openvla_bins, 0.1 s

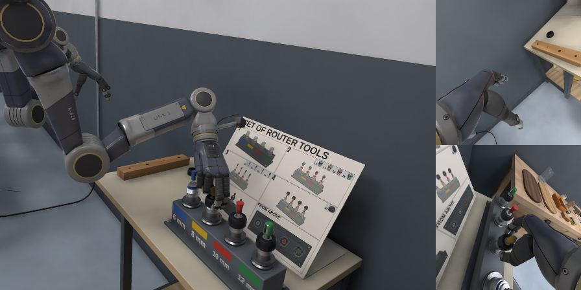R -10 131 807, -11 94 34, 35 35 -87, 43, tips 15 17 124, 24 75 125, 7 76 126, -10 41 57, -22 41 51. L -486 -182 1267, -11 94 34, -89 6 -46, 96, tips 15 12 123, 21 -106 124, 4 -106 125, -13 -107 122, -28 -104 102. Base. Camera 529, 11 -93 -34

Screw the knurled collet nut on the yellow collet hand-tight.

128 128 128 132 89 114 126 128 128 128 128 128 128 128 128 128 128 128 128 128 128 128 128 128 128 128 128 128 255 128 128 128 128 128 128 128 128 128 128 128 128 128 128 128 128 128 128
